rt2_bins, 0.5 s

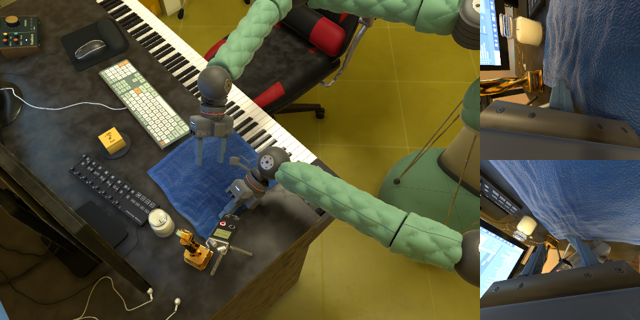R 853 -489 113, 53 41 -75, -85 24 -47, 56. L 910 -371 17, 81 -9 -58, -57 7 -82, 0. Camera 1074 -8 993, -28 -42 -87, -76 64 -7

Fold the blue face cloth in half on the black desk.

0 75 79 110 75 83 122 125 63 123 148 126 127 128 255
